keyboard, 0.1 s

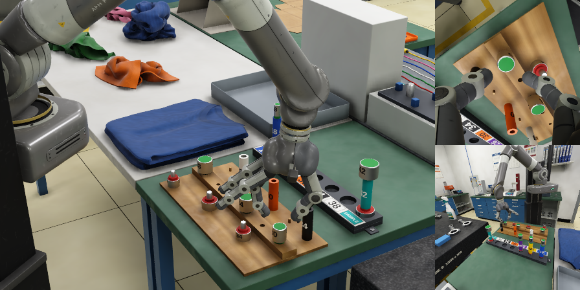R 116 781 1198, -12 99 2, -99 -12 11, 43, tips 0 -34 176, 30 124 157, 0 32 178, -30 125 157. Base. Camera 879, -1 46 89, 100 2 0

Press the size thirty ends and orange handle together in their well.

> a1 f2 s1
